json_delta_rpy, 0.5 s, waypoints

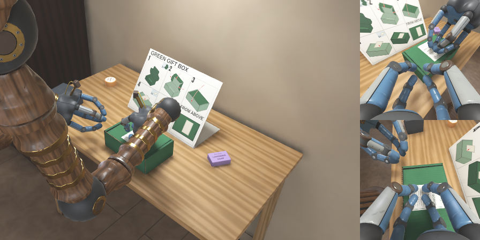R 620 27 112, 10 67 -73, 63 -61 -48, 21, tips 0 -20 179, 21 0 179, -1 20 179, -21 0 179. L 570 163 127, 65 -58 -49, -23 -76 60, 30, tips 0 25 179, 24 0 179, 0 -25 179, -25 0 179. Base. Camera -106 -717 943, 65 47 -60, 62 -78 7

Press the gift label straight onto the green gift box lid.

{"right": {"position": {"x": -10.2, "y": 0.7, "z": -12.6}, "rotation": {"roll": 0.1, "pitch": 0.1, "yaw": 0.1}, "thumb": {"thumb_x": 0.0, "thumb_y": 0.2, "thumb_z": 0.3}, "index": {"index_x": 0.9, "index_y": 0.0, "index_z": 0.2}, "middle": {"middle_x": 0.9, "middle_y": 0.3, "middle_z": 0.1}, "ring": {"ring_x": -0.2, "ring_y": 0.3, "ring_z": -0.1}}, "left": {"position": {"x": 33.0, "y": 30.7, "z": -26.6}, "rotation": {"roll": 0.2, "pitch": 0.9, "yaw": -17.5}, "thumb": {"thumb_x": 0.0, "thumb_y": 0.5, "thumb_z": -0.5}, "index": {"index_x": 0.3, "index_y": 0.0, "index_z": 0.1}, "middle": {"middle_x": 0.2, "middle_y": -0.3, "middle_z": -0.1}, "ring": {"ring_x": -0.1, "ring_y": 0.0, "ring_z": 0.0}}, "base": {"forward": 0.0, "left": 0.1, "turn_left": 0.0}}
